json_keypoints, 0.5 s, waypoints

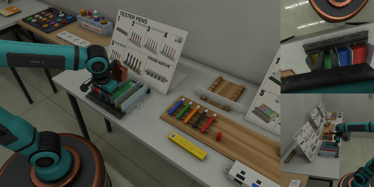R 394 -92 55, 10 3 -99, -29 96 0, 18. Base. Camera 155 -769 734, 37 63 -68, 84 -54 -5
{"arm": {"points": [382.4, -95.5, 174.0, 399.6, -109.9, 54.6, 388.6, -73.1, 54.7]}, "base": [0.0, 0.0, 0.000]}

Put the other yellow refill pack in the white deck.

{"arm": {"points": [415.1, -178.7, 214.0, 435.8, -187.8, 94.6, 415.2, -155.4, 94.7]}, "base": [-0.2, 0.6, 0.000]}
